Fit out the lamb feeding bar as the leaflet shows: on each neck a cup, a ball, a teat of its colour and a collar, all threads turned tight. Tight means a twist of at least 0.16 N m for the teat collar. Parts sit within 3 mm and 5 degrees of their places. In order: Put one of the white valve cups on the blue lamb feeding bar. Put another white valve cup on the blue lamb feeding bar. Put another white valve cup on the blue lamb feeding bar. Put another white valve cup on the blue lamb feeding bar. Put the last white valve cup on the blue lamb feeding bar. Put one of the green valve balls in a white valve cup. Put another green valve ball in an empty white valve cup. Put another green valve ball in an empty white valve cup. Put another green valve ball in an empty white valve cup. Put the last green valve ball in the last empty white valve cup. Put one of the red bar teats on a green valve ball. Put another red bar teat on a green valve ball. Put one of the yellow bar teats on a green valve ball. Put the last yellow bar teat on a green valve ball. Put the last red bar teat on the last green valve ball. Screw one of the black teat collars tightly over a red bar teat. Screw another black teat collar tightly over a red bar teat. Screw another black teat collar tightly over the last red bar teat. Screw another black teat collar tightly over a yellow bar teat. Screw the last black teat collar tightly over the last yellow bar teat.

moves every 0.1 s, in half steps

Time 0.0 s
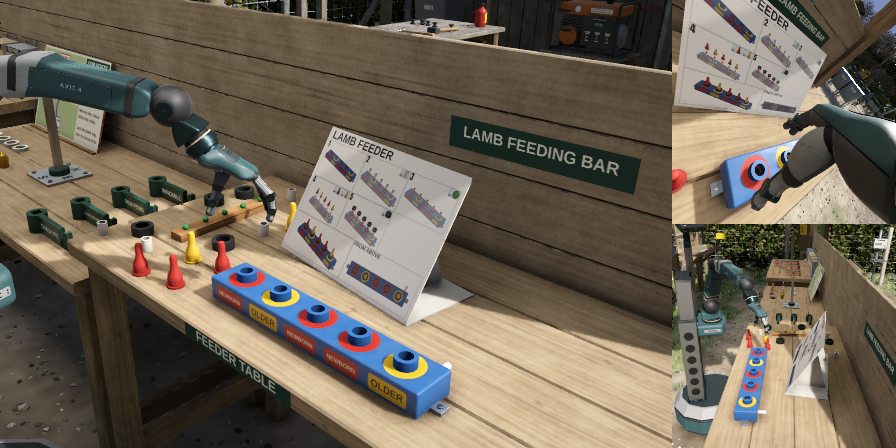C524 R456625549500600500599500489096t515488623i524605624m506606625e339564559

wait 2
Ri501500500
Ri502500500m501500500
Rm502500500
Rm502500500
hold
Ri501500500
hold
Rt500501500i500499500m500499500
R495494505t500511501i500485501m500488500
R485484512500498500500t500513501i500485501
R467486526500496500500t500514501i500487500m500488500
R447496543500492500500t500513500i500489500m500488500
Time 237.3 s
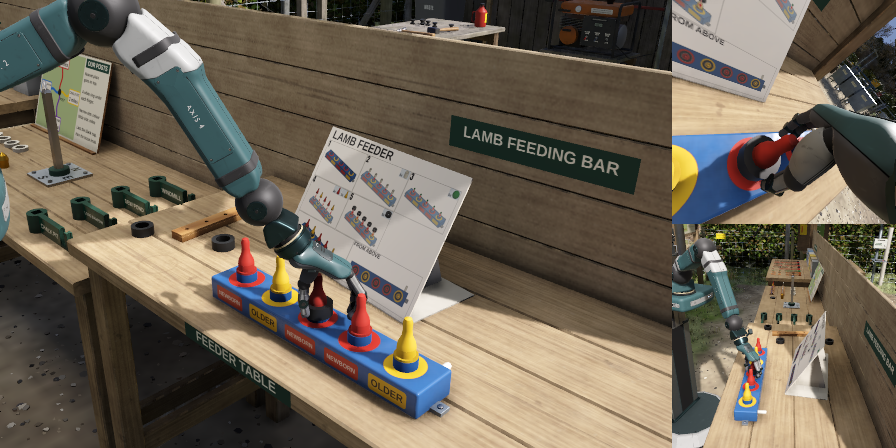C524 R498650503500600500600500500064t512506624i523585625m506585625e418526499

R485500540500492500500
R495500545500492500500
R512498545500492500500t505504500
R517498538500494498500t505506500
R493500525500496498500t503508500
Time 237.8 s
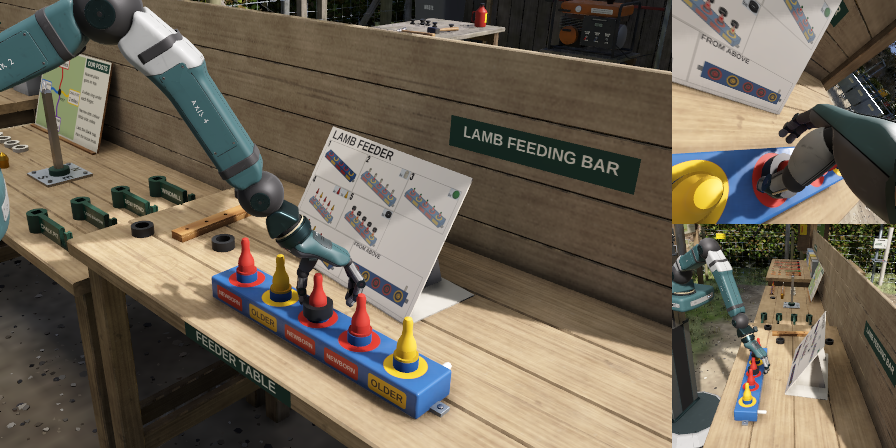C524 R498650514500600500600500507065t517505624i523585625m506585625e418526504

R461500511t501508500
R444500507500498500500t499504500
R448498504t498499500
R479502493500502500500
R509502479500506502500
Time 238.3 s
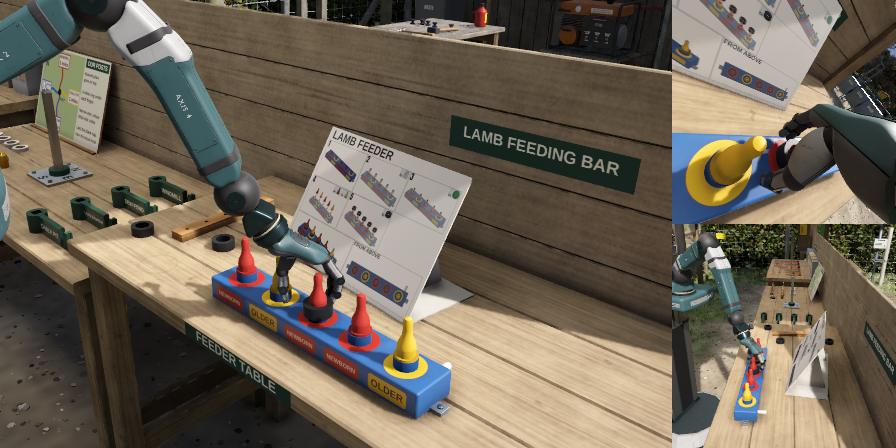C524 R489650514501600500600499508063t516509624i523585625m507589625e416522505

R516502464500508502500m499496500
R510502454500508500500m499495500
R502502451500508500500
R494502452500510502500m499494499
R482500456500508502500
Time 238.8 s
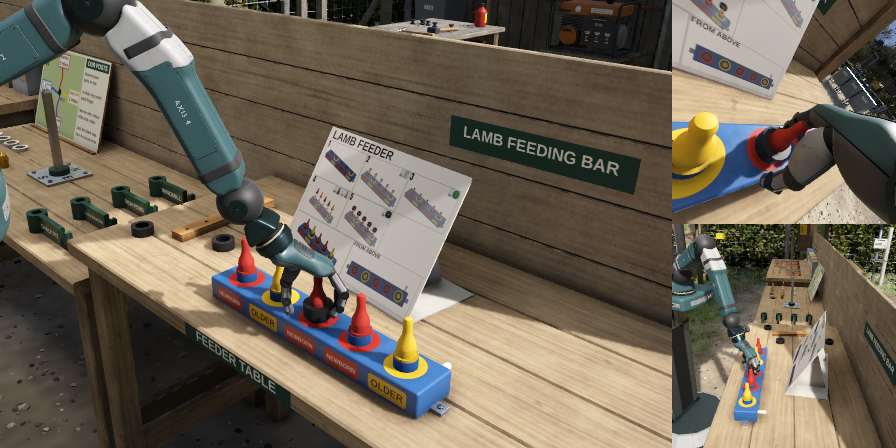C524 R491651503500600500600500500063t516509624i524590625m506584625e416523500

R479500462500506500500i500495500m500500499
R503500477500504500500i500493500m500502500
R535502494i500493500
R555502505500498500500
R554500513i500501500
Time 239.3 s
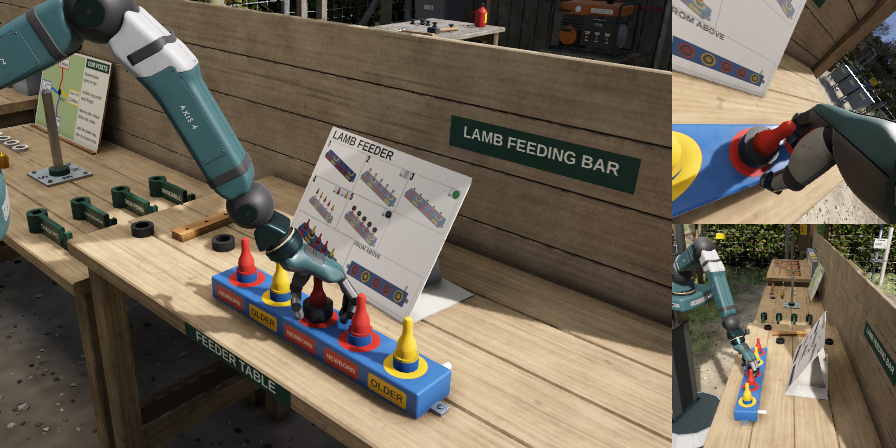C524 R497651500500600500600500499060t516509624i524583625m506585625e418525498

R523500523500496500500
R494500533500494500500
R487500542500492498500
R495500545500492498500
R511498543500492500500t505505500
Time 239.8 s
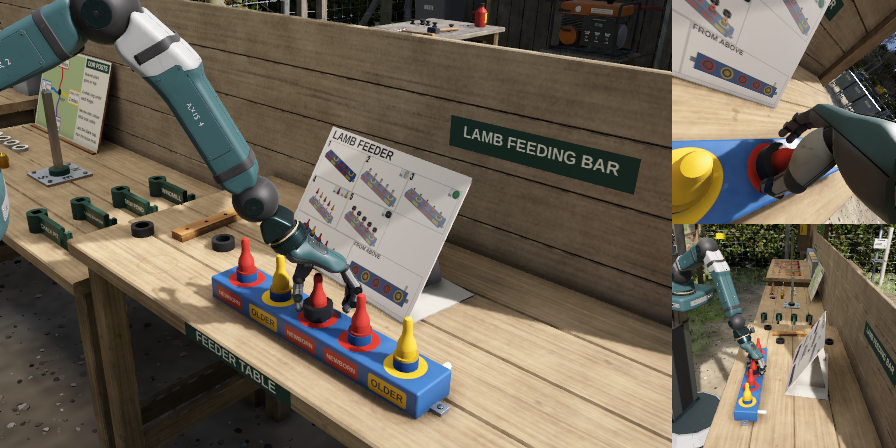C524 R497651510500600500600500505067t513503624i524585625m506585625e418526502

R517498536500494500500t505507501
R493498525t503509501
R465500512500498500500t501509500
R466500504t499504500
Rt498499500
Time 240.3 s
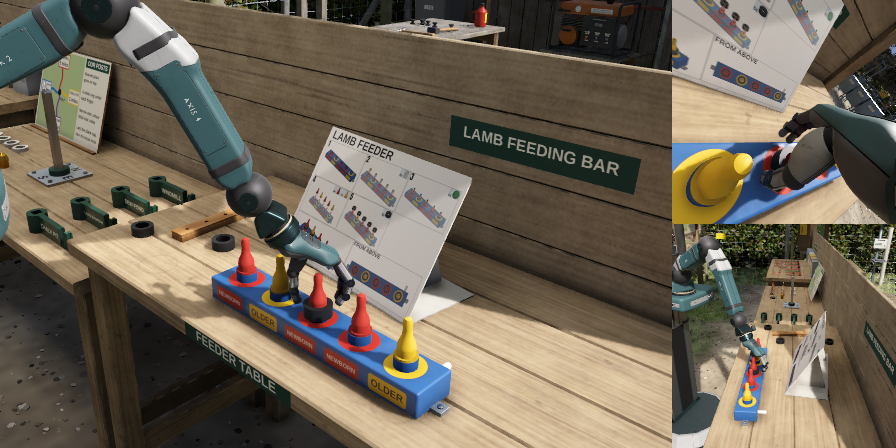C524 R493651514500600500600500508059t517511624i524585625m506585625e417524505

Rt498497500
hold
R496500500
R476498503
R460498503
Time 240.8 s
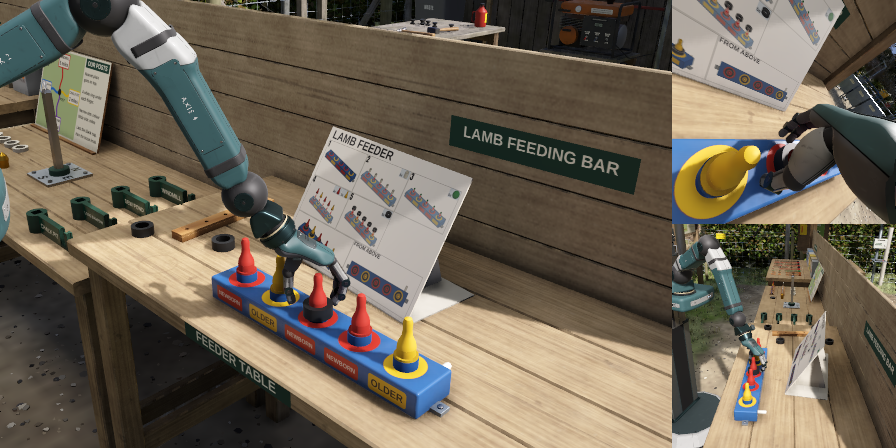C524 R490651514500600500600500508062t516508624i524585625m506586625e417523505

R479500493
R509502477500504500500m500497500
R518502464500508500500
R510500454500510500500m499495500
R502500451500510500500m499494500
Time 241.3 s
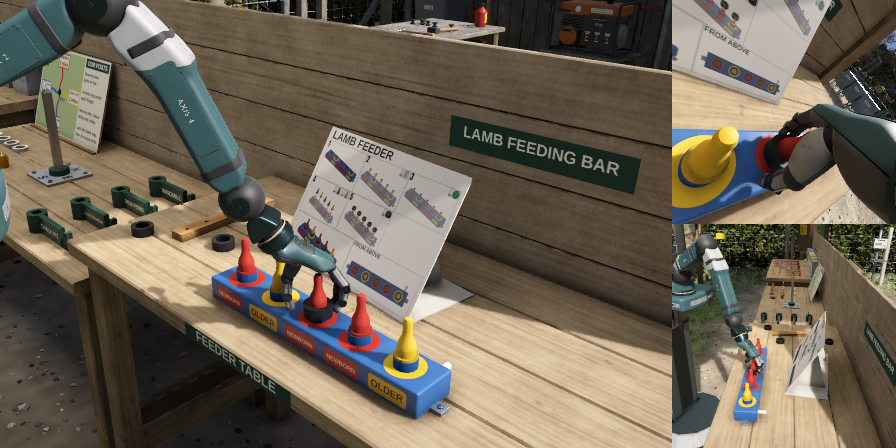C524 R492651508500600500600500503064t515508624i524587625m507588625e417523502

R494500452500508500500
R482500456500508500500m500496500
R479500464500506500500m500501500
R503500477i499494501
R535500494i499493501m500502500
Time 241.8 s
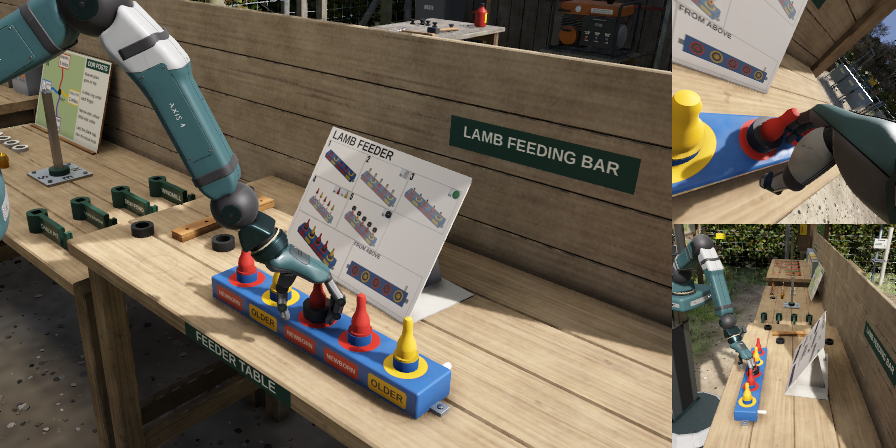C524 R491651500500600500600500498062t515508624i524586626m506584625e416522498

R555502505i499496500
R554500513500498500500i500500499m500501500
R523500523500496500500i500502500
R492498533500494500500
R487498540500492500500
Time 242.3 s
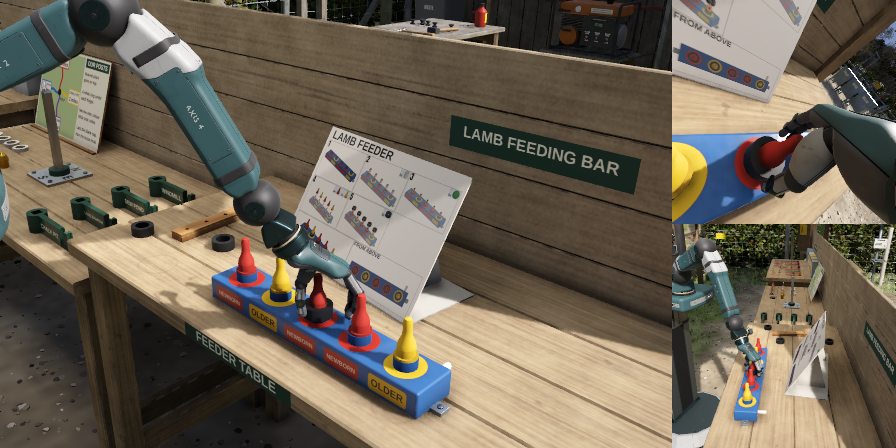C524 R497651505499600500600501502065t511505624i523585626m506585625e419526500

R493500541500492500500t505503501
R488500520t506504501
R481498494500502498500t506507501
R484498488
R493500493t500501500
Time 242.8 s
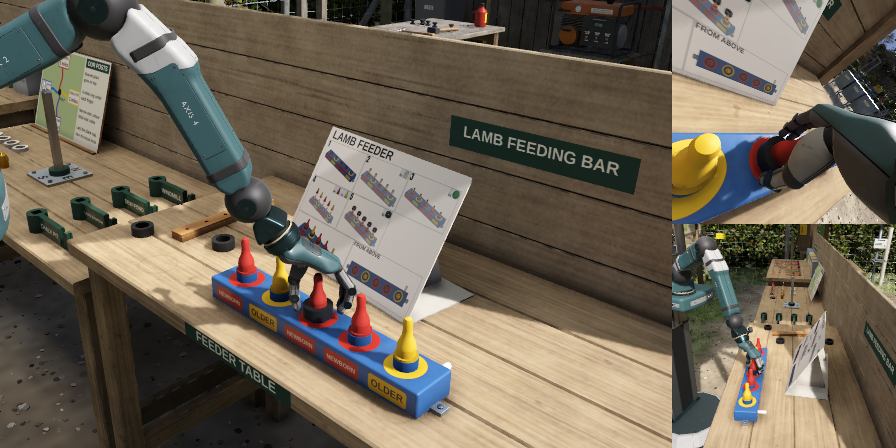C524 R494651508500600500600500504061t517510625i523585626m506585625e418525502

Rt498499499
hold
Rt499504500i500496500m500495500
Rt499505500
Rt500505500i500496500m500495500
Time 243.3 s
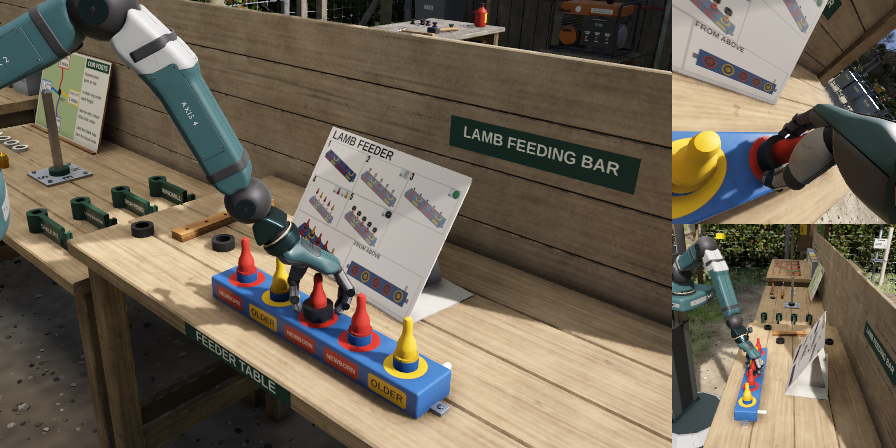C524 R494651507500600500600500503054t515512624i523582626m506581625e418525501

Rt500504500i500496500m500495500
Rt500499500i500495500m500495500
Ri501495500m500495500
Ri501495500m500498500
Rt500504500i500498500
Rt500510499i499497499m500497499
Rt501514499i499494499m500495499
Rm500494499
Rt501514498i499492499m500492498
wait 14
Rt501507499i500497499m500497499
Rt500496500i501504500m499504500
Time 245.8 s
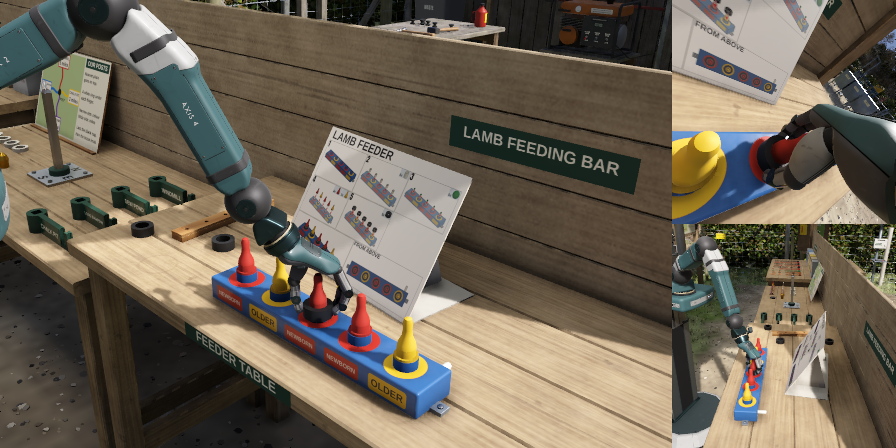C524 R494651507500600500600500504047t515514624i524577625m506576625e418525501

Rt499496500i502504500m499505500
Rt496497500i505502500m502505500
Rt492499500i507499500m507503500
Rt490501500i508497500m509502500
Rt493503500i506497500m507500500
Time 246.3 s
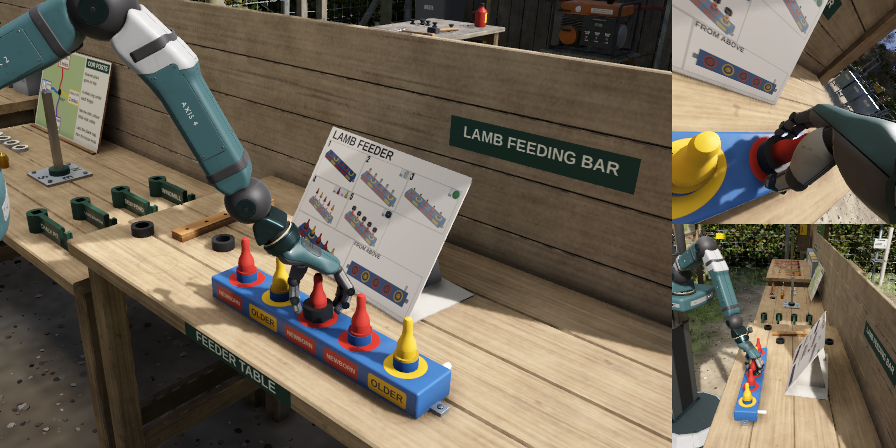C524 R494651507500600500600500503054t509511624i530579625m510582625e418525501

Rt498508500i502495500m503496500
Rt503514499i498491499m500492499
Rt505517499i496489499m498489499
Rt509514499i496492499
Ri495493499m497491498
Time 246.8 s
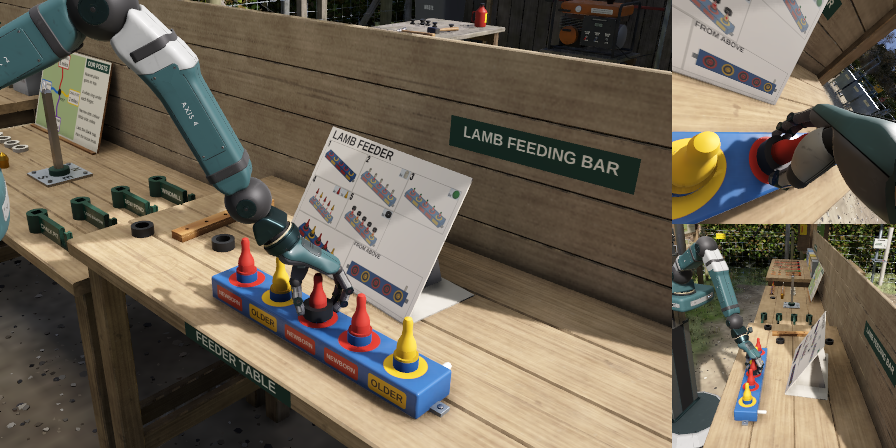C524 R494651507500600500600500503044t506516624i533573625m515578625e418525501

Rt510514498i493494499m496491498
Rt512514498i492495499m494490498
Rt513514498i491495499m492489498
Rt514515498i490494499m492489498
Rt514516498i490493499m493488498
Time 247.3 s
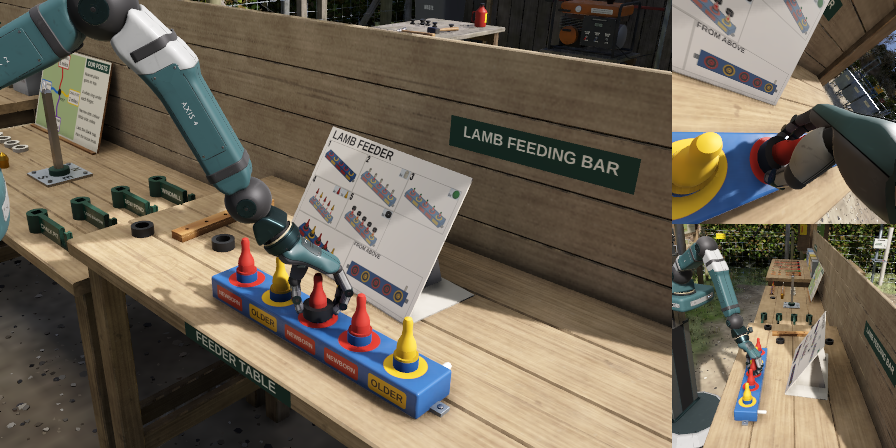C524 R494651508500600499600500504046t513515625i522577626m505576626e418525502

Rt513517497i491492499m495487497
Rm497487498
Rt508500500i496501500m496497500
Rt508497500i498504500m496501500
Rt507496500i499504500m497503500
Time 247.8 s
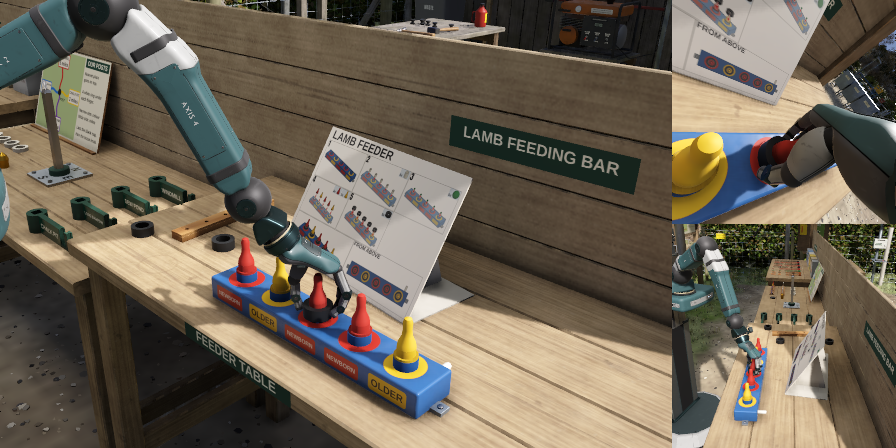C524 R494651508500600499600500504048t524513625i514580626m496574626e418525502

Rt498497500i505503500m502504500
Rt489497500i512500500m510506500
Rt482500500i517497500m516507500
Rt482501499i516495499m516505499
Rt490506499i509494499m510500499
